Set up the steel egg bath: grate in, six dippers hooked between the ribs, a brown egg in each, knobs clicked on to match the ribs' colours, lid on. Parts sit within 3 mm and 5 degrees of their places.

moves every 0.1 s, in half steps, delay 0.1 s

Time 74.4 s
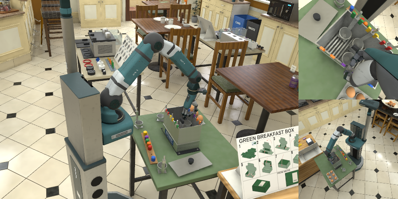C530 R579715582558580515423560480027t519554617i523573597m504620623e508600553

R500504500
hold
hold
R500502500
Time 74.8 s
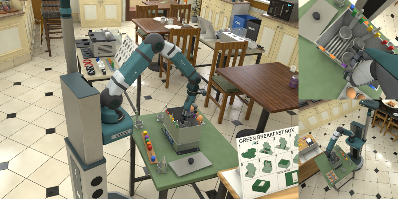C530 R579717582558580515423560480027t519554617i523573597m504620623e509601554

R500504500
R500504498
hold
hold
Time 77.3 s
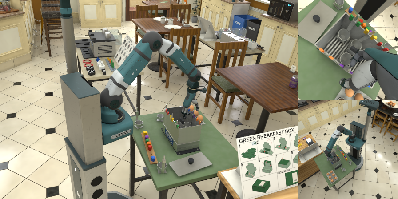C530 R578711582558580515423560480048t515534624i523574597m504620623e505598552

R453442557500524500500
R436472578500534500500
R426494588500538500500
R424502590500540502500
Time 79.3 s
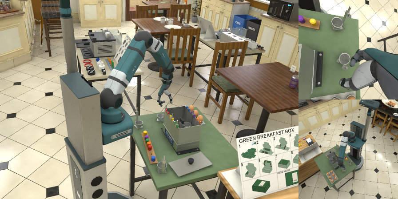C530 R542723622555580477426560531048t515534624i523574597m504620623e496605577

R500546500
R500540498
R502530498
R504522498500502500500
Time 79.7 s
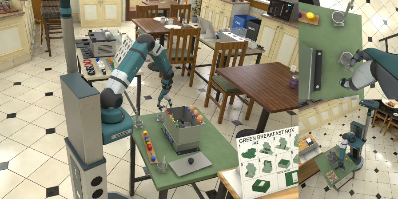C530 R543734622555580476426560531048t515534624i523574597m504620623e499610581

hold
hold
R500500500
hold
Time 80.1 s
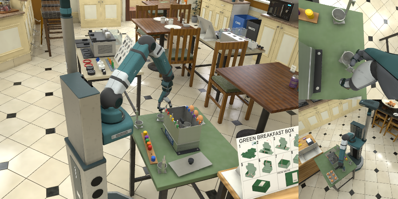C530 R543736622555580476427560531048t515534624i523574597m504620623e500612582

Rt501507499
Rt501508498
Rt501508497
Rt501508497
Rt501508497
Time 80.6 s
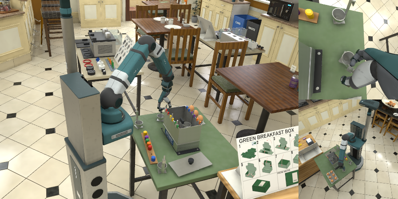C530 R543737622555580476427560531040t516541623i523574597m504620623e500612582

Rt501508497
Rt502508496
Rt502508496
Rt502507496
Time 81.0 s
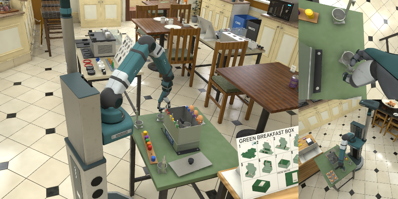C530 R543737622555580476427560531031t517551619i523574597m504620623e500612582

Rt502507496
Rt502507496
Rt501507496i500499500
hold
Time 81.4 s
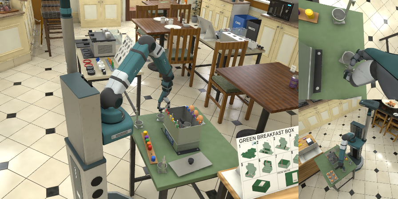C530 R543737622555580476427560531027t519554617i523574597m504620623e500612582

R500498500
R500488500t500506496
R500474500
R500452500
R500430498
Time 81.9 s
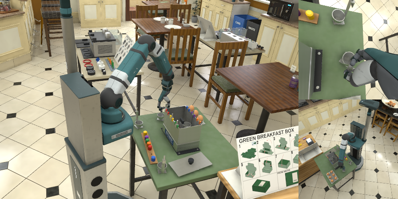C530 R543734622555580476427560532027t519555616i523575597m504620623e499611581

R502410498
R504398496500498500500
R510396490500494500500
R518398482500488500500
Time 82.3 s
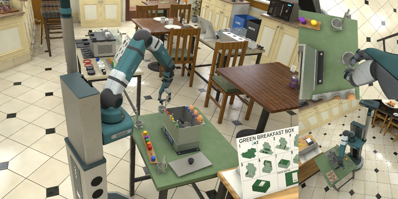C530 R543717621556580477427560531027t519555616i523575597m504620623e494602574

R531404471500480500500
R543412461500472500500
R557426449500464500500
R565438440500458500500
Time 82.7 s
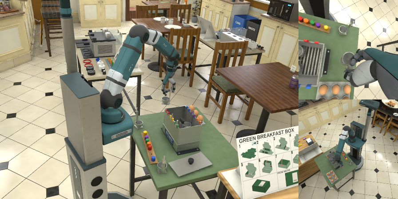C530 R550696616559580485423561521027t519555616i523575597m504620623e490594564

R570446434500456500500
R570454434500456500500
R567476438500458500500
R559502449500464500500
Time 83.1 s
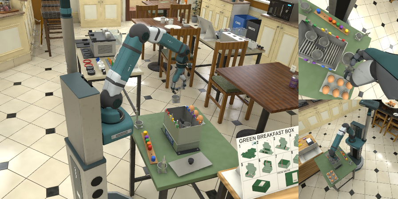C530 R564685604561579504421561496027t519555616i523575597m504620623e491591555

R537526469500478500500
R516536488
R502528498
hold
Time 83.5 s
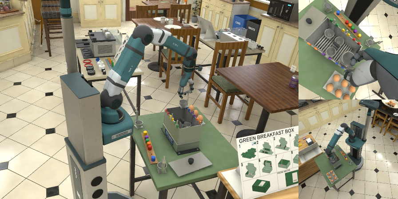C530 R572688597559579514423561482027t519555616i523575597m504620623e495592554

hold
hold
R504518496498500502500
R510540494498500504500
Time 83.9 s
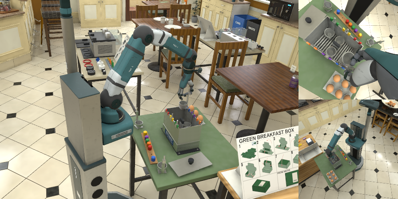C530 R572689597559579514423561482027t519555616i523575597m504620623e495593554

R512562498498500504500
R510572504
R506574506
R502568508
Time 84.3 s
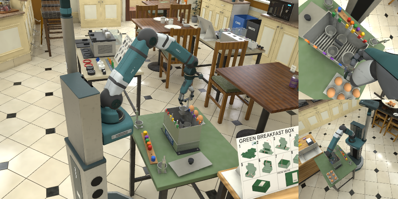C530 R574701597558581513421559481027t519555616i523575597m504620623e501597557

R500556506
R500544502
R500534500
R498530498
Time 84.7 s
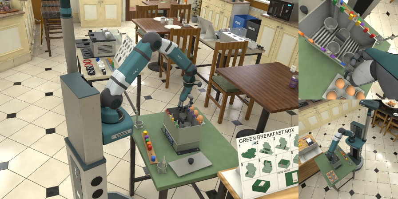C530 R574713598558581513422559482027t519555616i523575597m504620623e506602561

R498518500
hold
hold
hold
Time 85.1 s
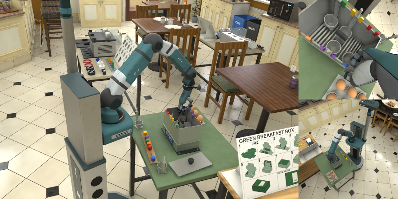C530 R574717598558581513422559482027t519555616i523575597m504620623e507604562

R498500498
R498500498500498500500
R498504498500496500500
R498506498
hold
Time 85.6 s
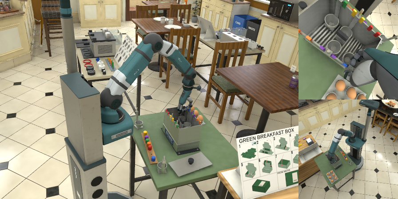C530 R574718598558580514422559481027t519555616i523575597m504620623e507604562

hold
hold
Rt499492504i500499500
Rt500492504
Rt501492504
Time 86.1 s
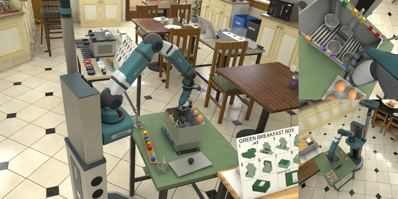C530 R574718598558581514422559480030t518552618i523574597m504620623e507604562

R500500500t500492503i500501500
Rt498493503
Rt498494502
Rt498495501
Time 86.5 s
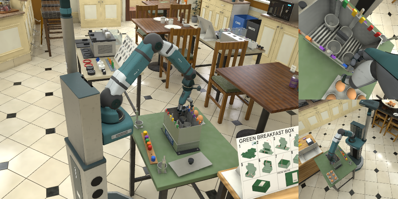C530 R574718598558581514422559480039t518544622i523575597m504620623e507604562

Rt499496501
Rt499496501
hold
Rt499498500
hold
R500498500t499497501
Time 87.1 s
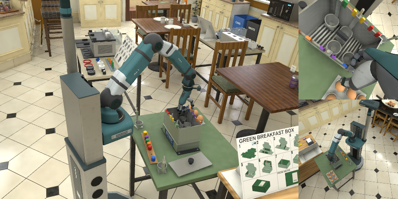C530 R574718598558581514422559480046t516537623i523575597m504620623e507604562

R498492500
R496482498
R496464498
R496444500
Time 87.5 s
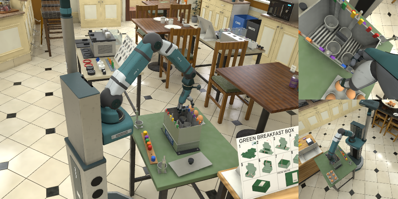C530 R573717598558581514422559480048t515534624i523575597m504620623e507603561

R490422502500504500500
R478410503500512500500
R446428507500530500500
R416458514500546500500
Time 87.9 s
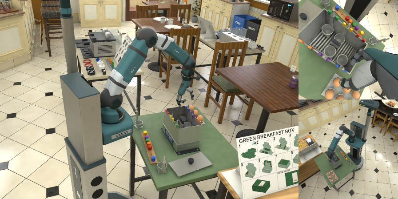C530 R570700598559580511421560485049t515534624i523575597m504620623e500596557

R398494516498554500500
R394518516498556500500
R394532514500558500500
R394534514500558500500
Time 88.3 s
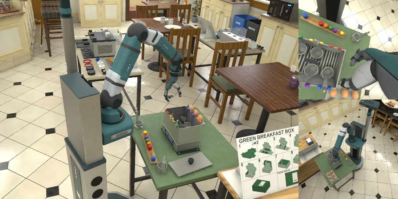C530 R549699600559580487422560516049t515534624i523575597m504620623e489590556

R394534514500556500500
R394534516500554500500
R394534514500554500500
R394534514500554500500
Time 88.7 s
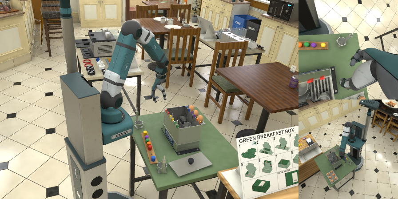C530 R527706602549580466434560545049t515534624i523575597m504620623e481588557

R396534514500554500500
R398534512500554500500
R398536512500552500500
R408536510500546500500
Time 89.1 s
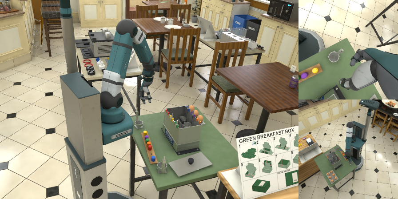C530 R504712604533580449457560567049t515534624i523575597m504620623e476588560

R438540507500532500500
R470542503500516500500
R490530500
hold
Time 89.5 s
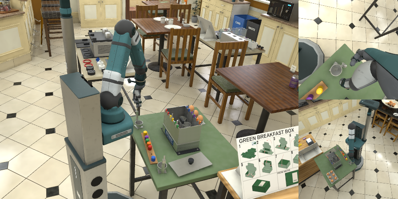C530 R493720605522580444470560574049t515534624i523575597m504620623e473590565

hold
R500500500
R500504500
R500516500
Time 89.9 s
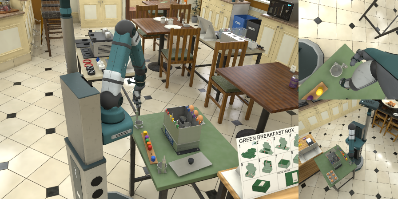C530 R493721605522580444470560574049t515534624i523575597m504620623e473590566

R500530500
R500542500
R500548500
R500546500
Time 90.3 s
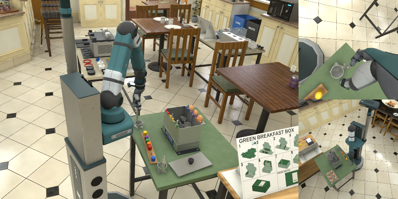C530 R493728605522580444470560574049t515534624i523575597m504620623e475593571

R500540500
R502530496
R502522494
R502512496500502500500
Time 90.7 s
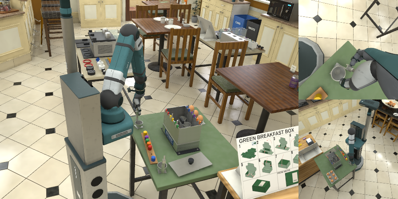C530 R493736605522580444470560574049t515534624i523575597m504620623e478597577

hold
R500500500
hold
Rt500507499
Rt501508498
Rt501508497
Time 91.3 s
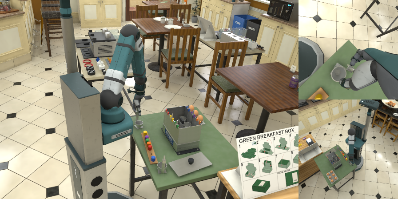C530 R493737605522580444471560574047t515535624i523575597m504620623e478598578

Rt501508497
Rt501508497
Rt502508497
Rt502508496
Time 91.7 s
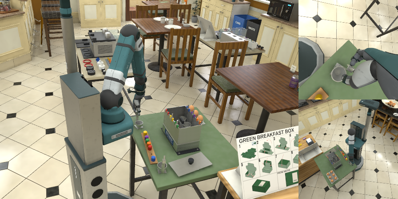C530 R493737605522580444471560574037t516546621i523575597m504620623e478598578

Rt502508496
Rt502507496
Rt502507496
Rt502507495
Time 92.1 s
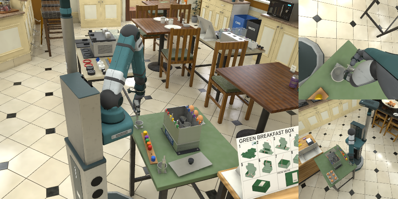C530 R493737605522580444471560574028t518554617i523575597m504620623e478598578

Rt501507495
Ri500499500
R500498500
R500488500
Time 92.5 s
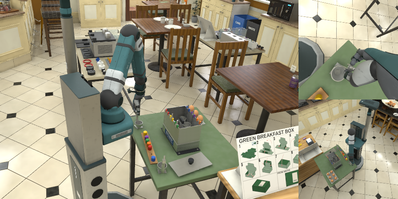C530 R493737605522580444471560574027t519556615i523576596m504620623e478598578

R500474500
R500450500
R500428498
R502408498
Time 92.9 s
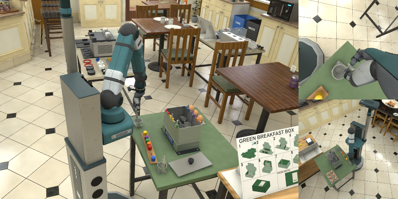C530 R493733605522580444471560574026t519556615i523576596m504620623e477595574

R506398496500504500500
R518396492500512500500
R532398485500522500500
R549408475500532500500
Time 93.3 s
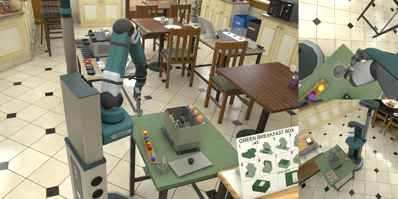C530 R494714604521580444472560575026t519556615i523576596m504620623e471586558

R565420464500544500500
R579436458500554500500
R589450454500558500500
R595460450500560500500
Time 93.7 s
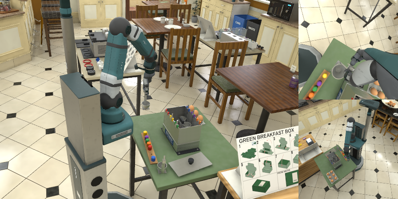C530 R504695598506581441493559580026t519556615i523576596m504620623e469583545

R597464448500562500500
R597466446502562500500
R597468444502560500500
R597468444502558500500
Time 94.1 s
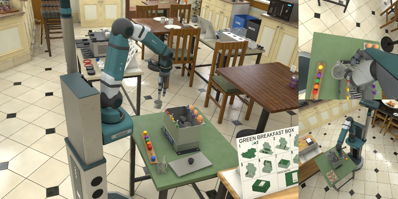C530 R522687588481581444528559576026t519556615i523576596m504620623e472582542

R597468444502556498500
R597466444502554498500
R597466444502554498500
R597468444502552498500
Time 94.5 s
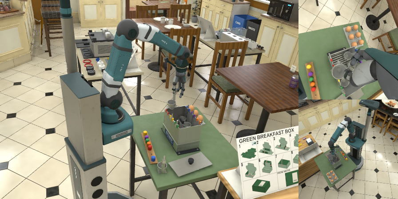C530 R544679576459582460560558556026t519556615i523576596m504620623e479584540

R595472442502550500500
R593490442502548500500
R591514444502544498500
R569550458502532498500
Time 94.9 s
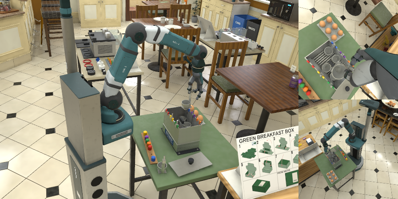C530 R563673565447582478576557531026t519556615i523576596m504620623e489587539

R543576475500520498500
R520574490
R506558496500502498500
R500532498
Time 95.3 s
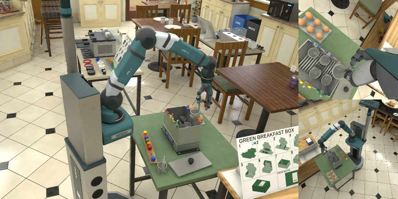C530 R573685560445582488581557518026t519556615i523576596m504620623e499591539

hold
R500502500
hold
hold
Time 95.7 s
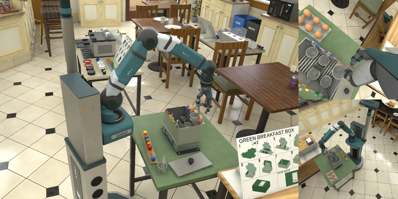C530 R573689559445583488581556518026t519556615i523576596m504620623e501592539

hold
R502502500498500504500
R504504502498500510500
R506504502496500514500
R506508502496498514500
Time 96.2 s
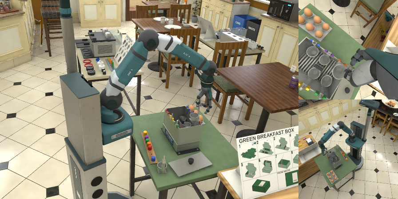C530 R573690559443581487579559517026t519556615i523576596m504620623e503593540

R504526500498498510500
R504546500498500506500
R506562502
R508570504
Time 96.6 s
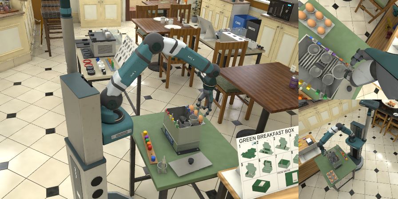C530 R574695560437576486574565517026t519556615i523576596m504620623e509598541

R508568504500498500500
R506560502
R502548500
R500540500
